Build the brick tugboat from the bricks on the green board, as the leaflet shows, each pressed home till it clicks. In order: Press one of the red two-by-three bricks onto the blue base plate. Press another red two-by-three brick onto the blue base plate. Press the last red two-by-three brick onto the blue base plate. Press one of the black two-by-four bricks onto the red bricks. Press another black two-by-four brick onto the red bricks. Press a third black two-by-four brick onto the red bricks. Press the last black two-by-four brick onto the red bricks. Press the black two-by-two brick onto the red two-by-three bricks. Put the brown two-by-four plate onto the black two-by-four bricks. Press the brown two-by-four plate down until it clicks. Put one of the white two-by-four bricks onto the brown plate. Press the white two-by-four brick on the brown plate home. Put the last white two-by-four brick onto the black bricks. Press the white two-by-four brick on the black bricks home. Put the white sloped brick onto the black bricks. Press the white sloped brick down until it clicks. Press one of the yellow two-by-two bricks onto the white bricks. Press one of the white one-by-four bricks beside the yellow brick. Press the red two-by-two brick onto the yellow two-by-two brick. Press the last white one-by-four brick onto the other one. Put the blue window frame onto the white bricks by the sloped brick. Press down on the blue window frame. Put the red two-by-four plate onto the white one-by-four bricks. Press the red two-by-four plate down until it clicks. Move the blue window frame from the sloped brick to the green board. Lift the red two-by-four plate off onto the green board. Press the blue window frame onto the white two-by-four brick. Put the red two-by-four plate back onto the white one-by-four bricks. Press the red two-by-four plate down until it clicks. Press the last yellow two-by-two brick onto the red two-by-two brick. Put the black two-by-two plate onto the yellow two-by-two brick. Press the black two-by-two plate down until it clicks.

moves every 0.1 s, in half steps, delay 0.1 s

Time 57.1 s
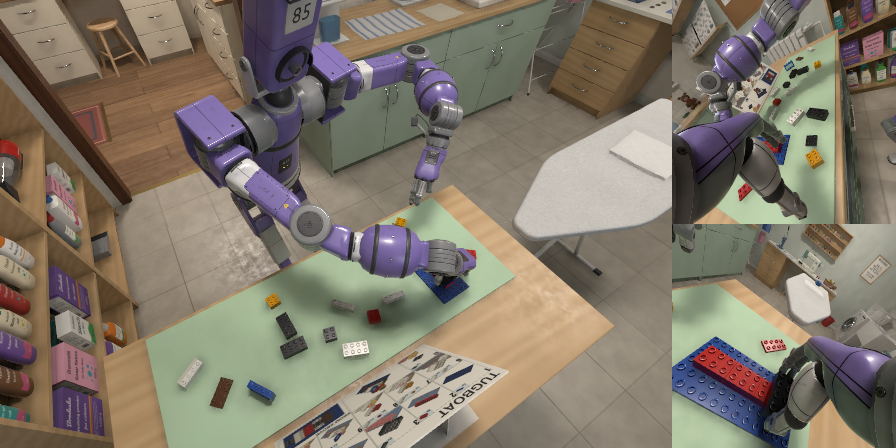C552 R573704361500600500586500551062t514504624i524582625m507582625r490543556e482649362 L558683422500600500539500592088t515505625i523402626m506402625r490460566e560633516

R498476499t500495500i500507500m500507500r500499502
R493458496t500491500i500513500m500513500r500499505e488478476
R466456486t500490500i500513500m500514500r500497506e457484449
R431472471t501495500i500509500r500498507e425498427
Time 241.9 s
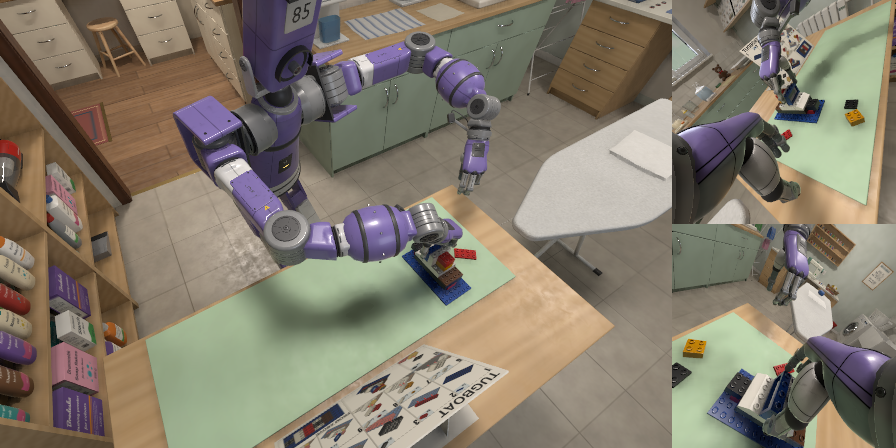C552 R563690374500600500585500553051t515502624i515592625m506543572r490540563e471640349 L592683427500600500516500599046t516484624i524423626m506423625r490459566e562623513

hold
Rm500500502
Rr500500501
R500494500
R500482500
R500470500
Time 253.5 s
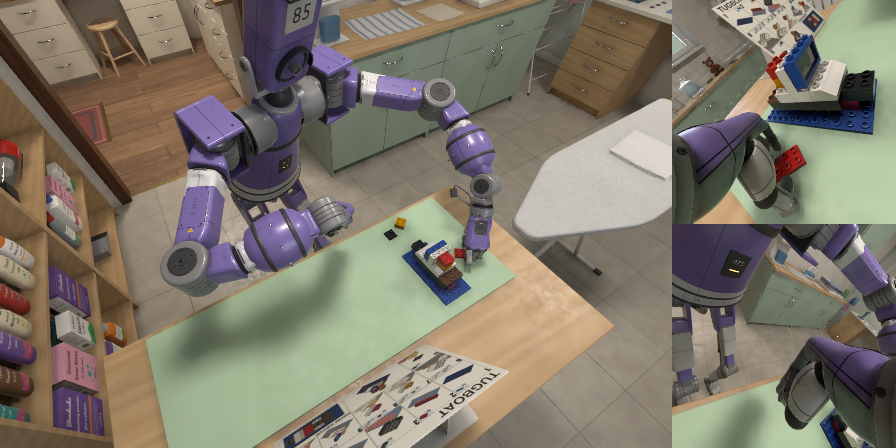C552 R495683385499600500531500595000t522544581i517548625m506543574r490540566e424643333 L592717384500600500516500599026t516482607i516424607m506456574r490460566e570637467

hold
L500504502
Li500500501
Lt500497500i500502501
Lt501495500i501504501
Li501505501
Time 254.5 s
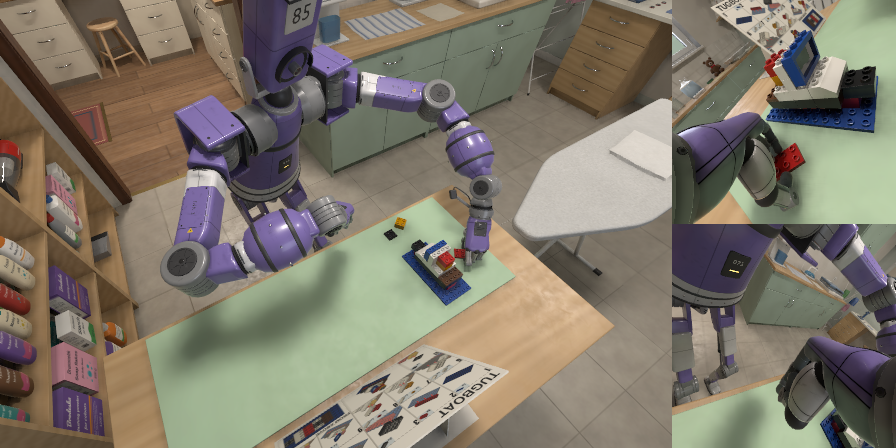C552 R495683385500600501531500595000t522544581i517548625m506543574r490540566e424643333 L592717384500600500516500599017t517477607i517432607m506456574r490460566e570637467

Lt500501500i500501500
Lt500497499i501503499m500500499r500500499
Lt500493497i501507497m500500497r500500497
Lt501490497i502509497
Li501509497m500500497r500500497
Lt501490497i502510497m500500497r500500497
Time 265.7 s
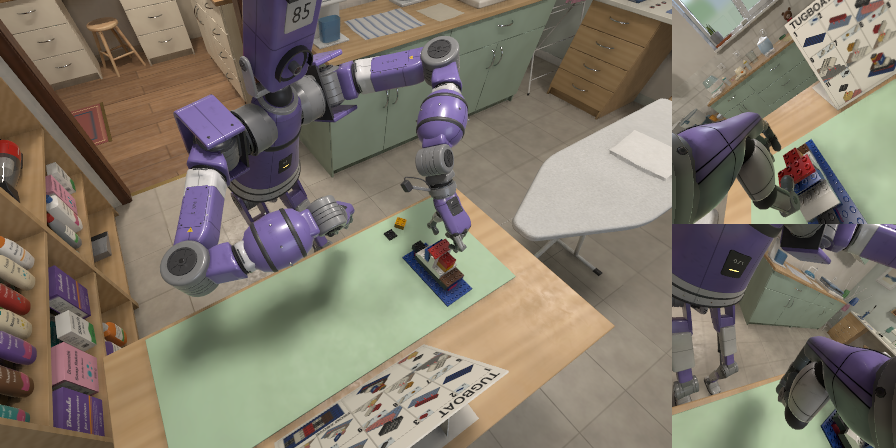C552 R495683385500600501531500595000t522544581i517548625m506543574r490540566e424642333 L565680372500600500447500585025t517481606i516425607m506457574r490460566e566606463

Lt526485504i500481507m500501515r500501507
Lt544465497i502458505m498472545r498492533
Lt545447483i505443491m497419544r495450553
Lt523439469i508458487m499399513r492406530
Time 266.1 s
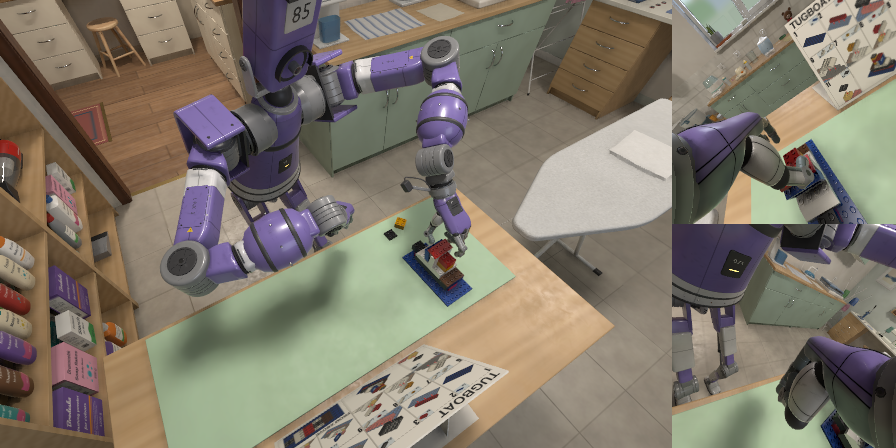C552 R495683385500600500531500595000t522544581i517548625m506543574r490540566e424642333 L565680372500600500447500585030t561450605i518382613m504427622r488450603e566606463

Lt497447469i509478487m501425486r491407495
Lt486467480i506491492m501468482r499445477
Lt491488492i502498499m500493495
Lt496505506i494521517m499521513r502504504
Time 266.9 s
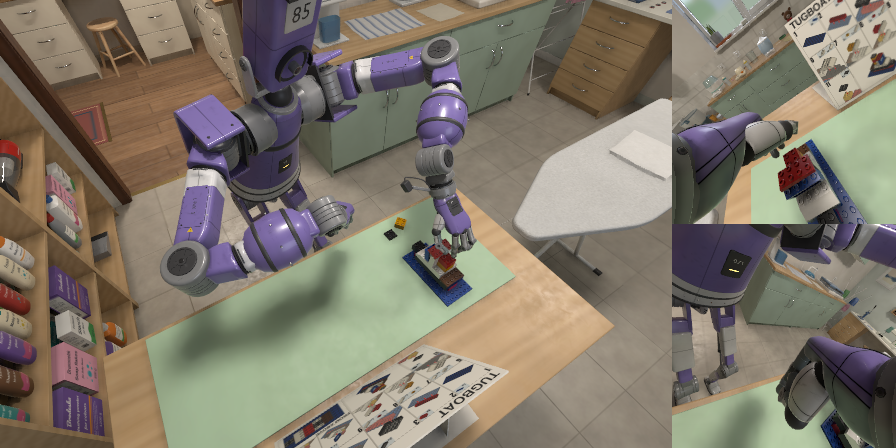C552 R495683385500600500531500595000t522544581i517548625m506543574r490540566e424642333 L565680372500600500447500585000t542430588i516436628m505451596r488446604e566606463

Lt480525493r502514463
Lt491511497m500501494
Lt497503498i500502499m500500498
L500502500495500497500t497502498
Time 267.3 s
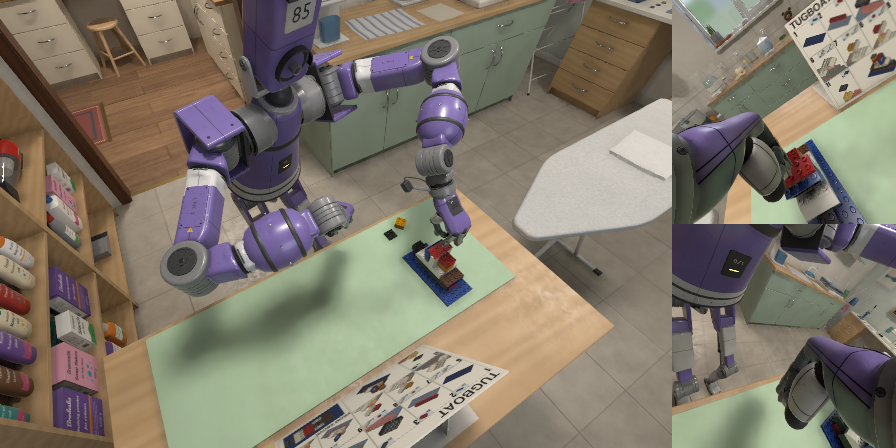C552 R495683385500600500531500595000t522544581i517548625m506543574r490540566e424642333 L565680372500600500447500585000t523454582i517451625m506456575r490460567e566606463

L500506502484500494500i500502500
L499510504477500491500i500500501
L499512506473500490500
L499512504471502490500
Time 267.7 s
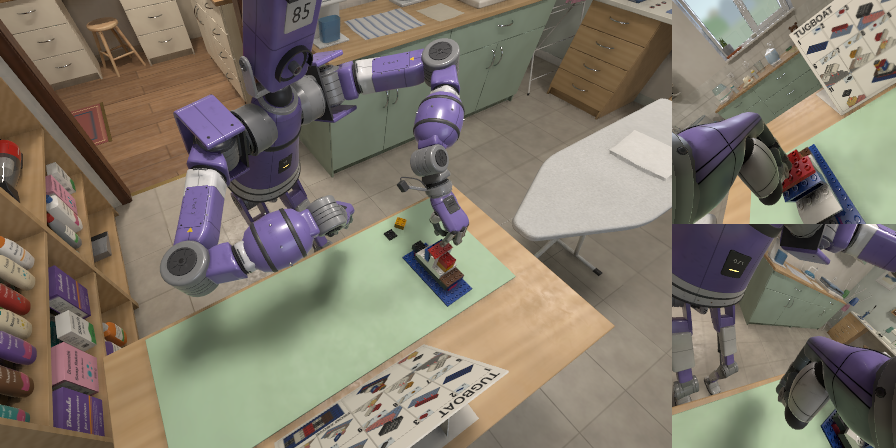C552 R495683385500600501531500595000t522544581i517548625m506543574r490540566e424642333 L565682372506599486447515583000t521456580i517452625m506456575r490460567e568611468

L499510504473502490500
L499510504477502491500
L499508502484502494500
L500506502489500496500
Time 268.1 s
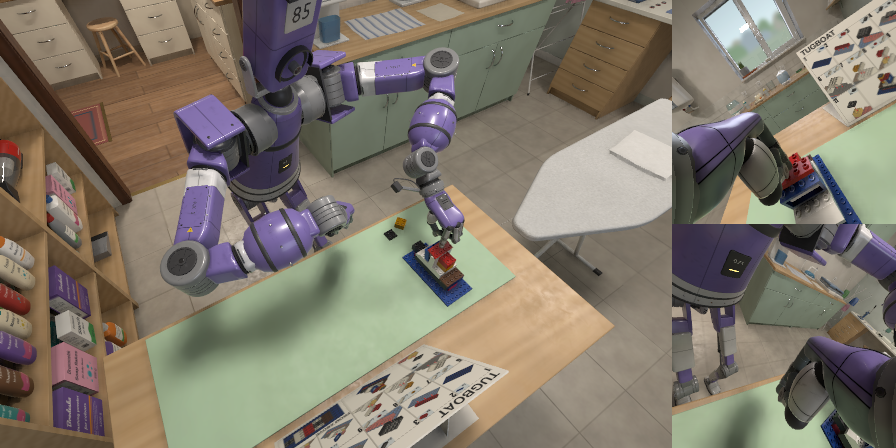C552 R495683385500600501531500595000t522544581i517548625m506543574r490540566e424642333 L565683372511595471449531581000t521456580i517453624m506456575r490460567e570619474

hold
L500500500
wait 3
L499502502
L497504505
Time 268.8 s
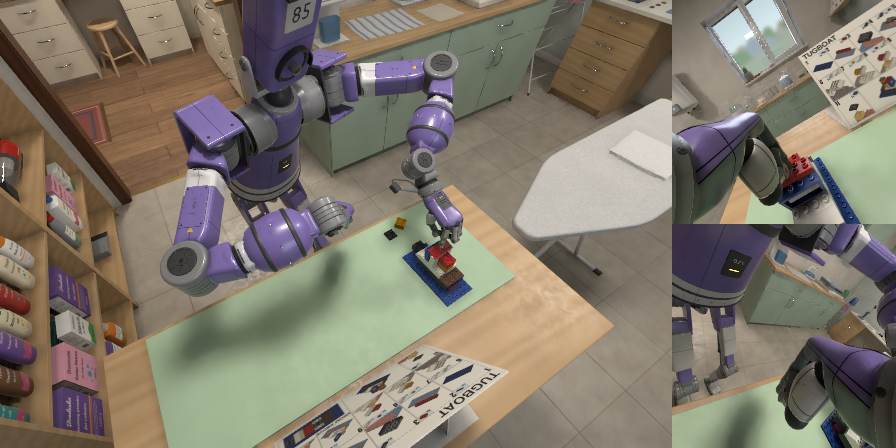C552 R495683385500600500531500595000t522544581i517548625m506543574r490540566e424642333 L565683372512594468449533580000t521456580i517453624m506456575r490460567e570621475

L497514503
L498522500e501506494
L500532500
L500538500
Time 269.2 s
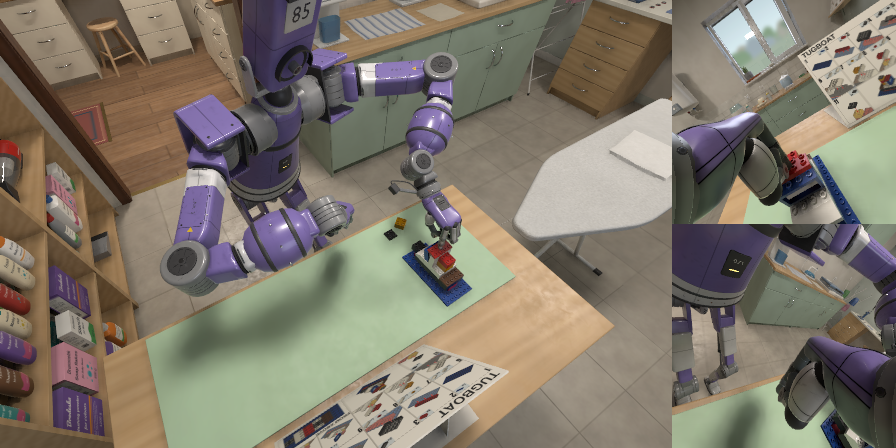C552 R495683385500600500531500595000t522544581i517548625m506543574r490540566e424642333 L565685373512594468450534579000t521456580i517453624m506456575r490460567e570622474

L498536500
hold
Li499497501
L500532500
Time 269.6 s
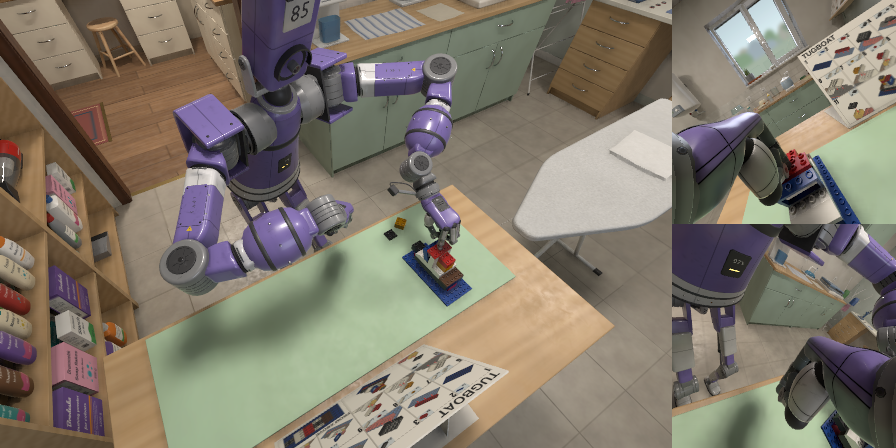C552 R495683385500600500531500595000t522544581i517548625m506543574r490540566e424642333 L565686373513593466450535579000t521456580i517453624m506456575r490460567e570623475

L500518500
L500506500
L501502498i500499500
hold
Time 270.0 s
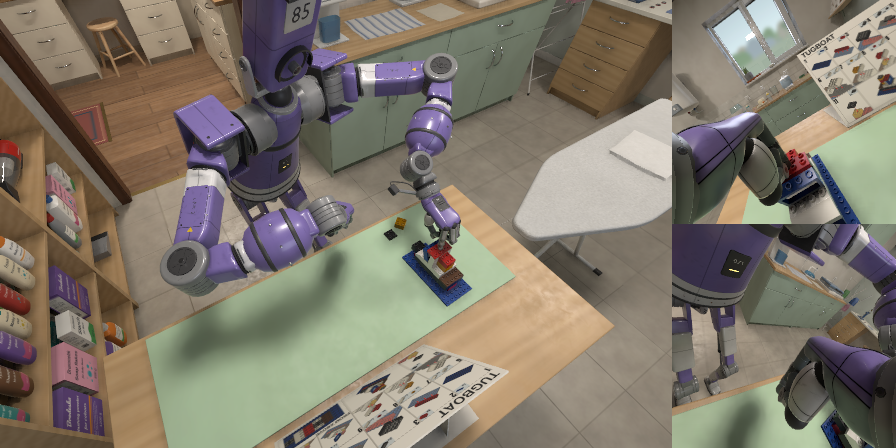C552 R495683385500600501531500595000t522544581i517548625m506543574r490540566e424643333 L565686373512594468450534579000t521456580i517452625m506456575r490460567e570622475

Li500499500
Li499497501
L500504500i499496501
hold
L500502500
L500496500i499496502
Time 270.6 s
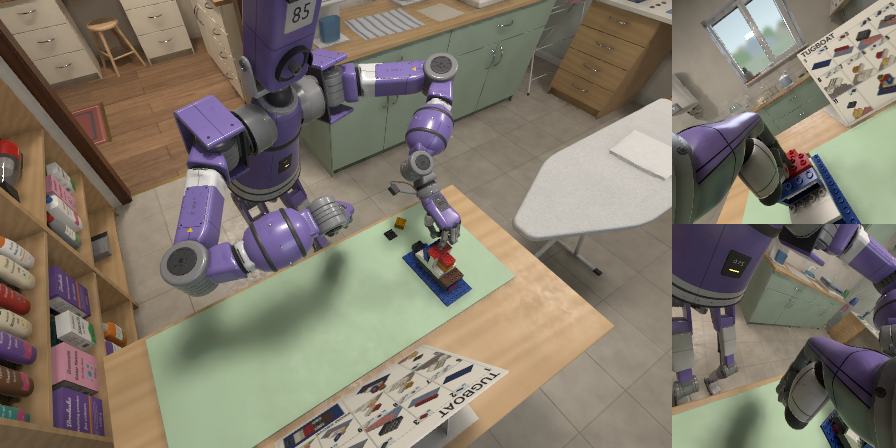C552 R495683385500600500531500595000t522544581i517548625m506543574r490540566e424642333 L565686373512594468449533580000t521456580i517450625m506456575r490460567e570622475

L500488500i500502500
L497482505i501504499
L494482510
L494492508
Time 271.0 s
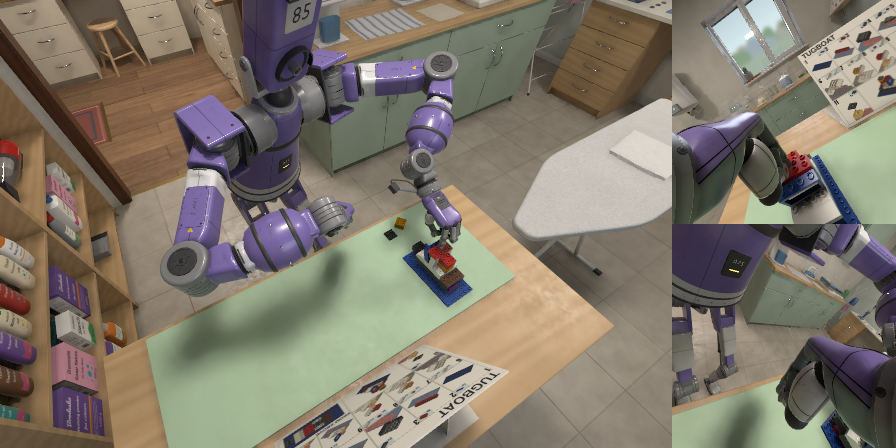C552 R495683385500600500531500595000t522544581i517548625m506543574r490540566e424642333 L564683374512594468449533580000t521456580i517452625m506456575r490460567e570621476

L497504503
L500514500e501500496
L500520500
L500526500
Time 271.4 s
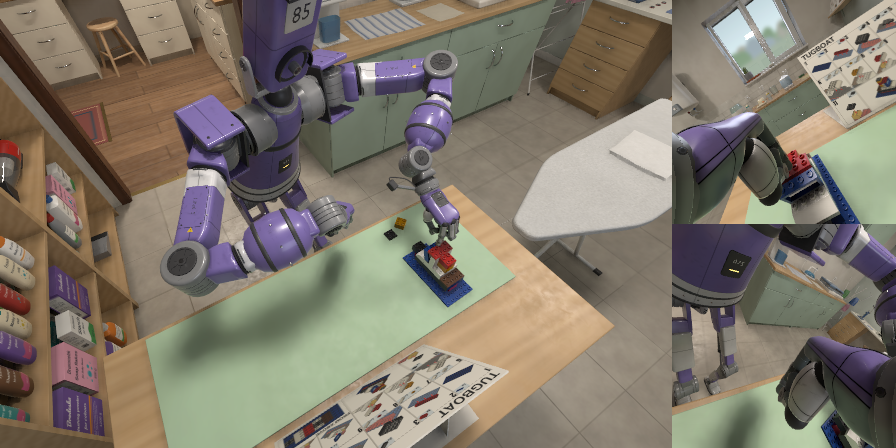C552 R495683385499600501531500595000t522544581i517548625m506543574r490540566e424643333 L564684374512594468449533580000t521456580i518453624m506456575r490460567e570621476

L498530500i499499500
L500532500
L500530500i499498501
L500518500i499497501
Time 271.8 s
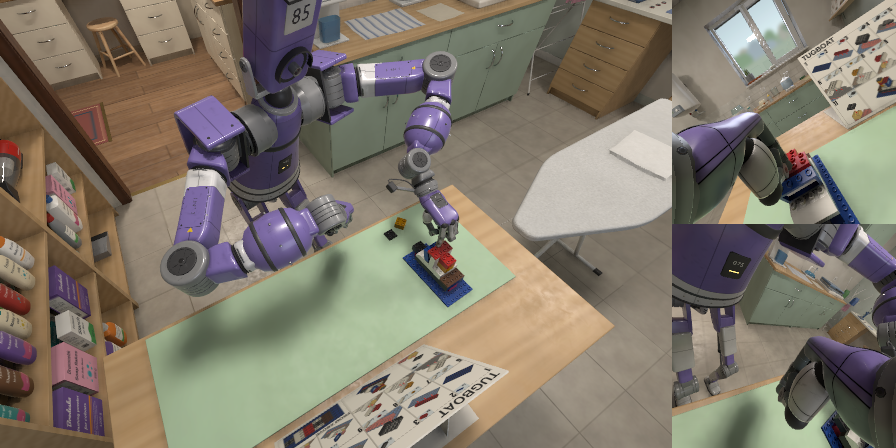C552 R495683385500600500531500595000t522544581i517548625m506543574r490540566e424643333 L564685374513593466450535579000t521456580i517453624m506456575r490460567e570622476

L500504500i499498501
L502496500i500499500
L501490498
L503490495
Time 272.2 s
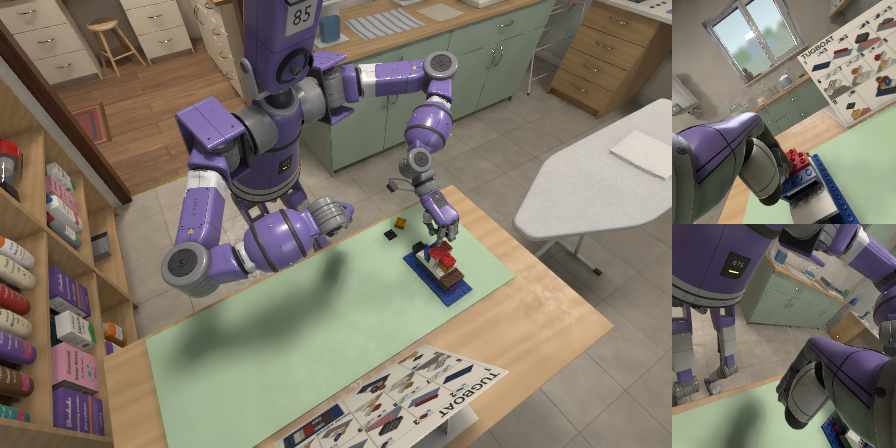C552 R495683384499600501531500595000t522544581i517548625m506543574r490540566e424643332 L564684374512594468449533580000t521456580i517453624m506456575r490460567e570621476

L506496490i500501500
L506500490i500500501
Li500501500
hold
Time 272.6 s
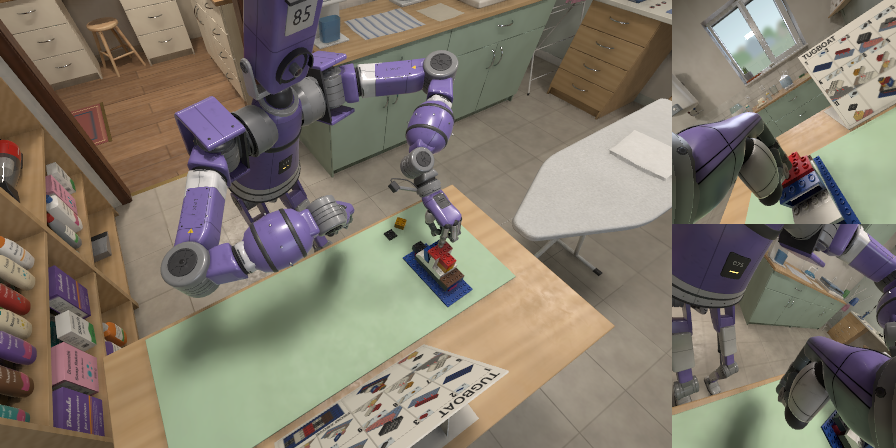C552 R495683385500600500531500595000t522544581i517548625m506543574r490540566e424643332 L565683373512594468449533580000t521456580i517452625m506456575r490460567e570621475

hold
Li500499500
L500502500
L502504500
L502506500i500498501
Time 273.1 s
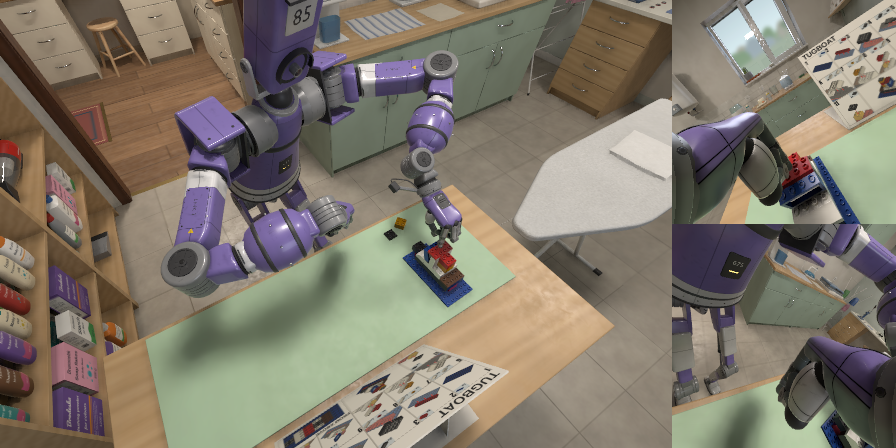C552 R495683385500600500531500595000t522544581i517548625m506543574r490540566e424643332 L565683373512594468449533580000t521456580i518454624m506456575r490460567e570621475

L501514498i500498501
L500522498e501506494
L500530500
L500534500
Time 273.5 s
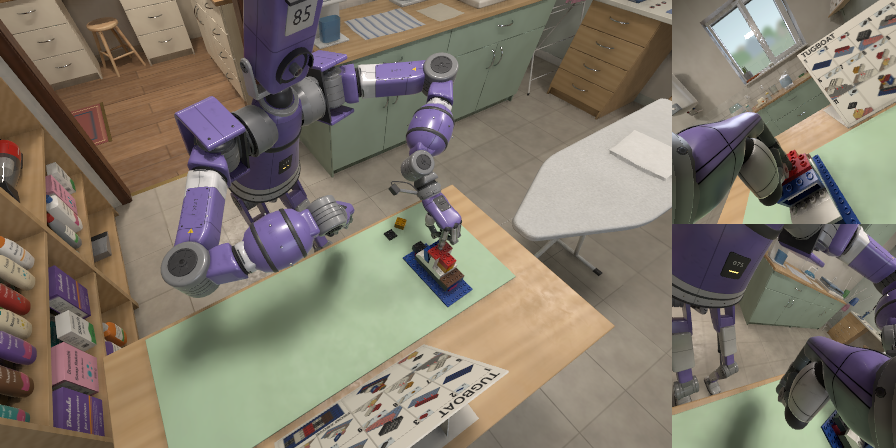C552 R495683385500600500531500595000t522544581i517548625m506543574r490540566e424643333 L565686372512594468450534580000t521456580i518453624m506456575r490460567e570622474

L499536502i499499500
hold
hold
L500534502i500499500
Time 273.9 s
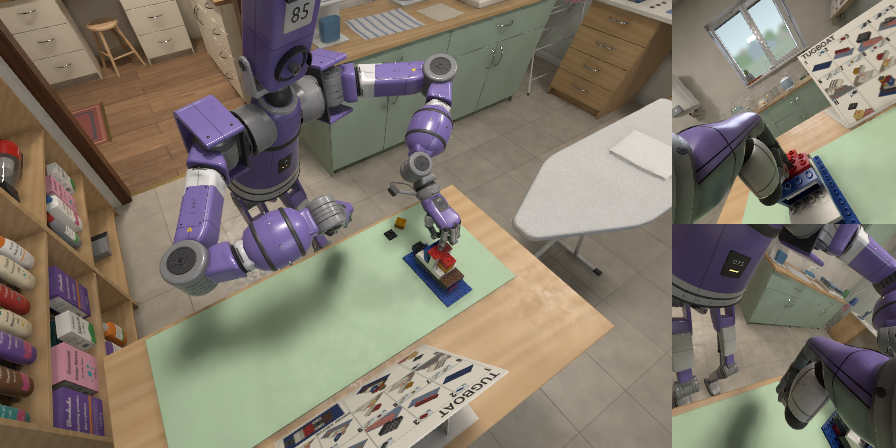C552 R495683385500600500531500595000t522544581i517548625m506543574r490540566e424643333 L565686372513593466450536579000t521456580i517452624m506456575r490460567e570623474

L500520502i499498501
L500506500507500503500i499500500
L502504500i499498501
Li499500500
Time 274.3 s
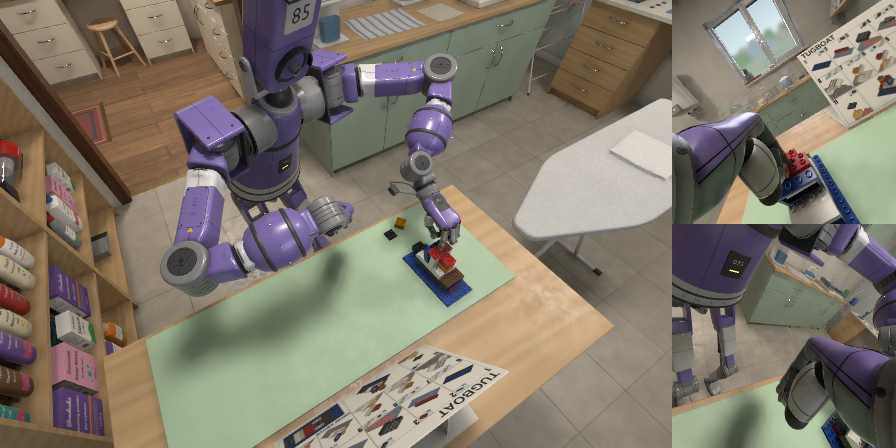C552 R495683385500600501531500595000t522544581i517548625m506543574r490540566e424643333 L565686372512594468450534580000t521456580i517451625m506456575r490460567e570622474

L500504500i499500500
Li500502499
hold
hold
